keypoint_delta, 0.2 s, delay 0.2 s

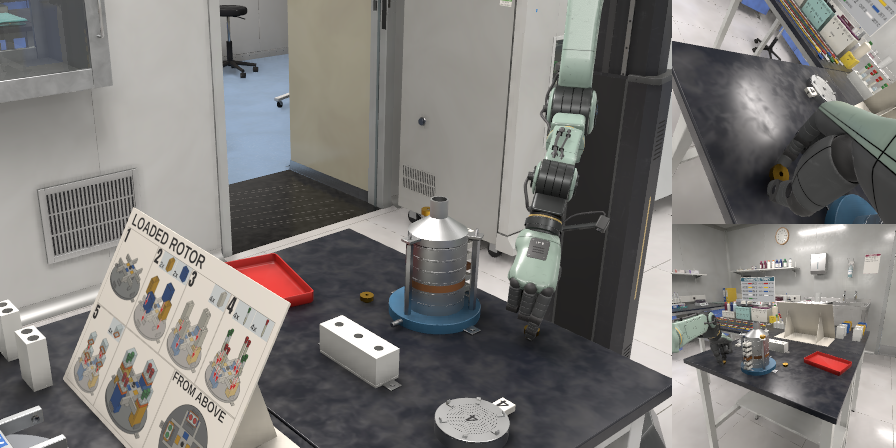R 347 729 1297, -8 100 3, -35 0 -94, 8, tips 20 38 148, 21 76 150, 8 54 76, -13 51 67. Base. Camera 749, 0 38 92, 100 0 0

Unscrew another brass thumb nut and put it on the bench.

R500501500501499505498499496t500499500i500501500m500499501r500499501 B500500500
